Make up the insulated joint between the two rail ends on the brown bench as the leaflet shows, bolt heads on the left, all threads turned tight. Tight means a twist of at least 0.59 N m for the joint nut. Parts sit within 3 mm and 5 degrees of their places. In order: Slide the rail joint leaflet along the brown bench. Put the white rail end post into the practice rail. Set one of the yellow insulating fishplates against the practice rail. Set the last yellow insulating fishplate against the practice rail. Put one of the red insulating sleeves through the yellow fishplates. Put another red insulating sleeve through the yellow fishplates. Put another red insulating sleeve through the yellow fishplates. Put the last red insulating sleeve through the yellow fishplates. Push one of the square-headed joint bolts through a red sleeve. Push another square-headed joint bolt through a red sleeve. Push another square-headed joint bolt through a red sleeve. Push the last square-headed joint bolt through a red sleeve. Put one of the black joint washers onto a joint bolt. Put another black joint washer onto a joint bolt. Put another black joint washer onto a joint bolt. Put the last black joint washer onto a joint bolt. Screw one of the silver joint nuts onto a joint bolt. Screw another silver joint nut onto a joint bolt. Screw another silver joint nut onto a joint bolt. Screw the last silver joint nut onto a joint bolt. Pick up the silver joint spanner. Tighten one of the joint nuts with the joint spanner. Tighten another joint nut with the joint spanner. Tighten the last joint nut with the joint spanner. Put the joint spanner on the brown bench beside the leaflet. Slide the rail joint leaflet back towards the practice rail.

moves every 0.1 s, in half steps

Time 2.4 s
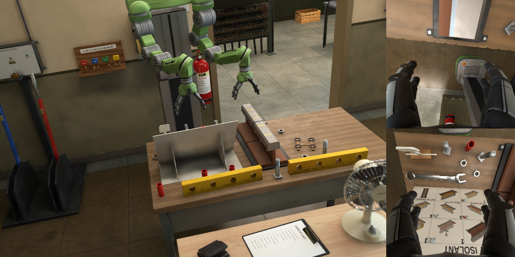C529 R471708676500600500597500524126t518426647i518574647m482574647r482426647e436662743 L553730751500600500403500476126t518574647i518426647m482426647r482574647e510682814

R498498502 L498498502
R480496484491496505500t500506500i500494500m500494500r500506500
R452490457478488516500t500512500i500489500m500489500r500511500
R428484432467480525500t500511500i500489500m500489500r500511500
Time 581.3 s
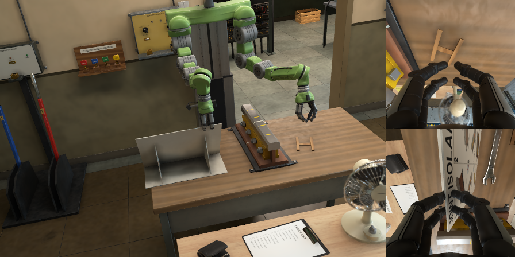C529 R494712628500600500484500599001t518491646i518508646m482508647r482492647e479672701 L625741674506594466598500517011t518514647i518486647m482486646r482514647e582696761

R575498518
R573496517498498500500
R565498517
R553498515
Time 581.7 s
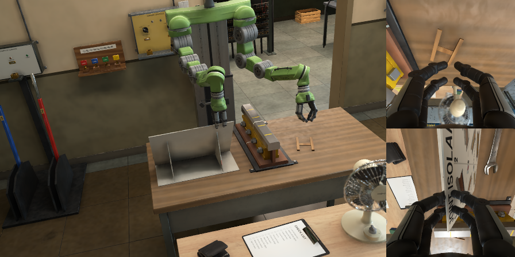C529 R509712631499600500483500599000t518491646i518508646m482508647r482492647e487670702 L625741674506594466598500517011t518514647i518486647m482486646r482514647e582696761

R529498511 L498498502
hold
hold
hold
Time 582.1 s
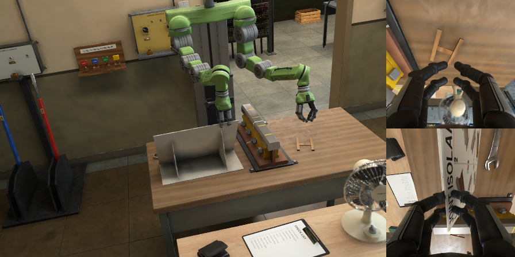C529 R513712632500600500483500599000t518491646i518508646m482508647r482492647e489670703 L625741674506594466598500517011t518514647i518486647m482486646r482514647e582696761

hold
hold
R494498503
hold
hold
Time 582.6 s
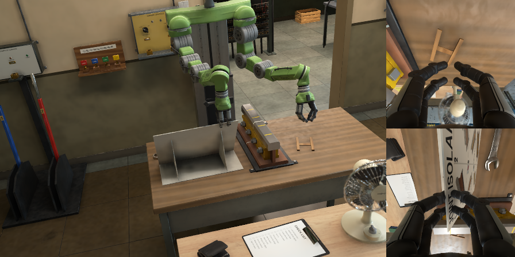C529 R513712632500600500483500599000t518491646i518508646m482508647r482492647e489670703 L626741674506594466598500517011t518514647i518486647m482486646r482514647e582696761

hold
Rt500505498i500494498m500492497r500508497
Rt500501500i500499500m500499500r500501500
Rt500499500i500501500m500501500r500499500
Rt500499500i500502500m500502500r500499500
Rt500498499i500502499m500502499r500498499
Rt500498499i500503499m500503499r500498499
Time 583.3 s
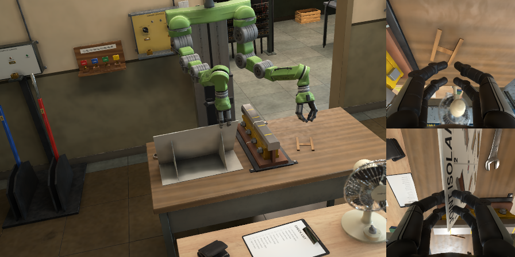C529 R512712632500600500483500599005t518489647i518510646m482511647r482490647e489670703 L625741674506594466598500517011t518514647i518486647m482486646r482514647e582696761

Rt500491499i500509500m500509500r500491499
Rt500491500i500510501m500510500r500490500
hold
Rm500504500
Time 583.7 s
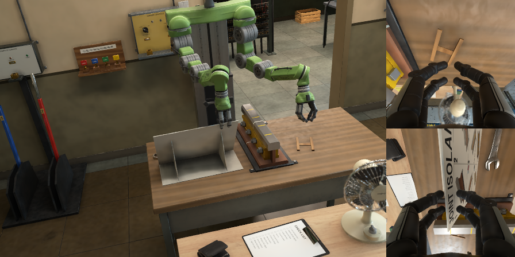C529 R512712632500600500483500599024t518479646i518520646m482520646r482480647e489670703 L625741674506594466598500517011t518514647i518486647m482486646r482514647e582696761

R498484504
R498460504
R498442504
R498438504
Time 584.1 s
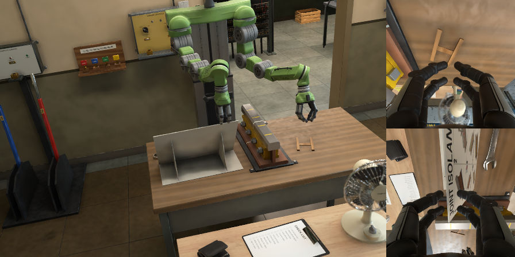C529 R513706632500600499483501599025t518479646i518520646m482521646r482479647e489666703 L625741674506594466598500517011t518514647i518486647m482486646r482514647e582696761

R497452506e500450496 Le502502496
R498474504
hold
R496500504
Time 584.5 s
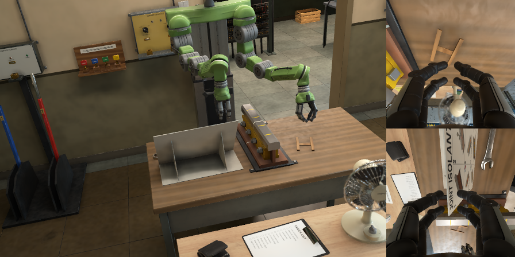C529 R513700632500600500483500599025t518479646i518520646m482521646r482479647e489660702 L625741674506594466598500517011t518514647i518486647m482486646r482514647e582697761

hold
hold
R474500521498510500500t500494500i500507500m500506500r500494500
R448500541496520498500t500488500i500512500m500512500r500488500
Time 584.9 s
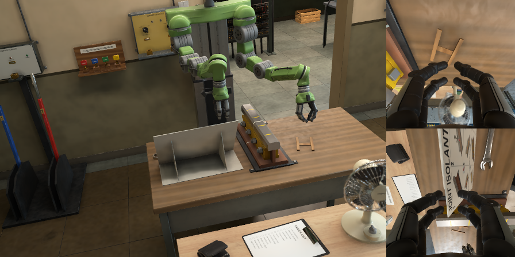C529 R510700634500600499487501599032t518476646i518524646m482524646r482476647e488661704 L626741674506594466598500517011t518514647i518486647m482486646r482514647e582697761

R424504561494534497500i500511500
R411502569494548497500i500507500
R402504575494560495500
R402508575493566493500
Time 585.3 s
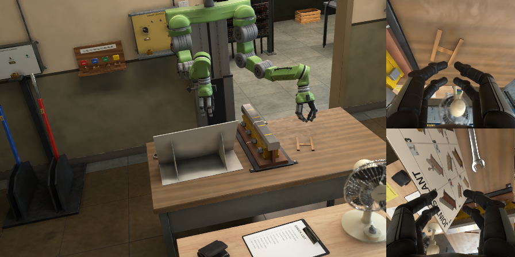C529 R492700647502600492522508597049t518467646i518532647m482533646r482467647e478669718 L625741674506594466598500517011t518514647i518486647m482486646r482514647e582697761

R404526573493572491500
R411544567493576491500e455546584
R428568555493576489500
R445592543493576487500
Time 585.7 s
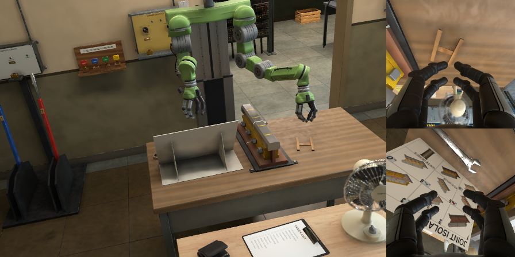C529 R476711659503599484568510572050t518467646i518533647m482533646r482467647e468680737 L625741674506594466598500517011t518514647i518486647m482486646r482514647e582697760

R463610530493574485500
R474618521493570485500
R480618516493562485500
R482614514493554487500
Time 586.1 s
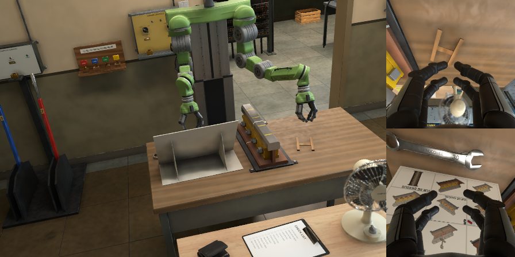C529 R471735663504597478594503533050t518467646i518533647m482533646r482467647e465696749 L625741674506594466598500517011t518514647i518486647m482486646r482514647e582697760

R484594515495540489500
R489572511497526494500
R493540507496512496500
R498516504498504500500
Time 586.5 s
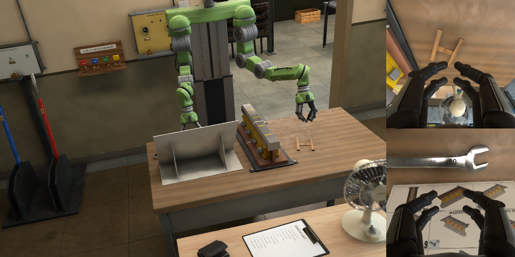C529 R469748664505597475599500517050t518467646i518533647m482533646r482467647e464703755 L625741674506594466598500517011t518514647i518486647m482486646r482514647e582697760

Re500520496 Le500498498
R500498502500500500500
hold
hold
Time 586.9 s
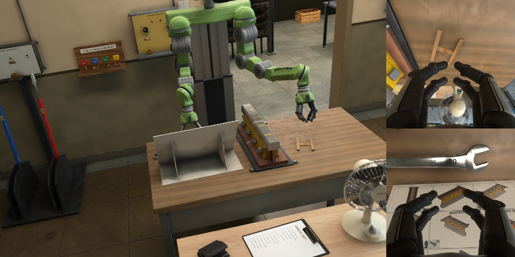C529 R469748664504597475599500516050t518467646i518533647m482533646r482467647e464706755 L625741674506594466598500517011t518514647i518486647m482486646r482514647e582697760

hold
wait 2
R502500500
hold
hold
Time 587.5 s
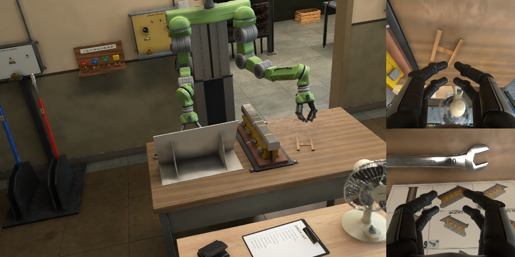C529 R469748664504597475599500516050t518467646i518533647m482533646r482467647e465706755 L625741674506594466598500517011t518514647i518486647m482486646r482514647e582697760

hold
L526488517t500505500i500495500m500495500r500505500
L557480532t500511500i500489500m500489500r500511500
L588470545t500515500i500485500m500484500r500516500
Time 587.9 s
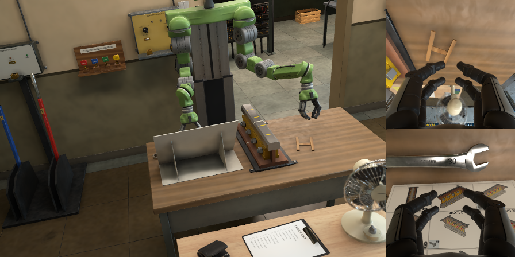C529 R469748664505597475599500516050t518467646i518533647m482533646r482467647e465706755 L633739678506594466598500517026t518522647i518480647m482480646r482520647e584696761

R500498502 L601466552t500514500i500485500m500485500r500515500
L609462555
L609464555
L607464555
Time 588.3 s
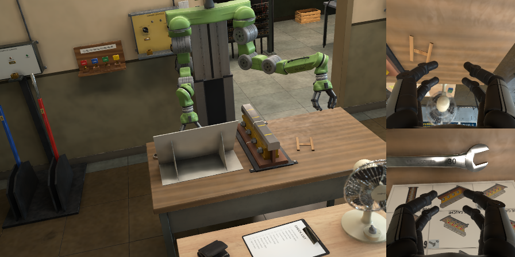C529 R469748664505597475599500517050t518467646i518533647m482533646r482467647e464706755 L655732689505594466599501517049t518533647i518467647m482468647r482532647e595691762

L603464555
L586468547
L565476535
L534486520
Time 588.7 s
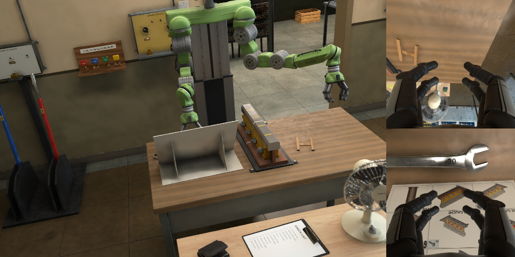C529 R470748664504597475599500516050t518467646i518533647m482533646r482467647e464706755 L672727697505594466599501517050t518533647i518467647m482467646r482533647e606685762

hold
hold
hold
hold
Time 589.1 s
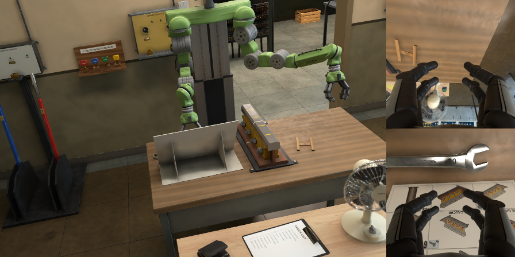C529 R469748664504597475599500516050t518467646i518533647m482533646r482467647e465706755 L672726697506594466598500517050t518533647i518467647m482467646r482533647e607684762

hold
hold
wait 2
L498496502
hold
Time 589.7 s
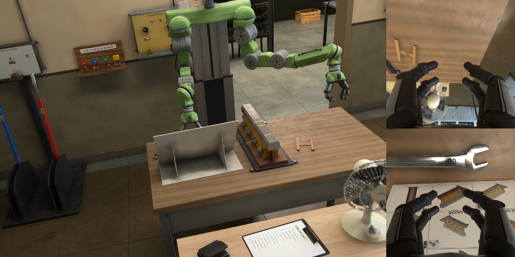C529 R470748664504597475599500516050t518467646i518533647m482533646r482467647e464706755 L672726697506594466598500517050t518533647i518467647m482467646r482533647e607684762

hold
hold
hold
hold
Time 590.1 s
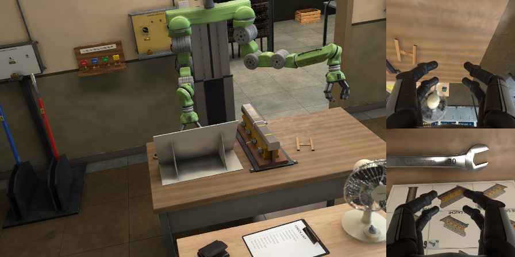C529 R470748664504597475599500516050t518467646i518533647m482533646r482467647e464706755 L672726697506594466598500517050t518533647i518467647m482467646r482533647e607684762

hold
hold
hold
hold
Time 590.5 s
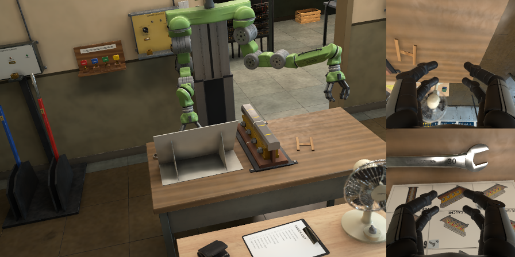C529 R470748664504597475599500516050t518467646i518533647m482533646r482467647e464706755 L672726697506594466598500517050t518533647i518467647m482467646r482533647e607684762

done
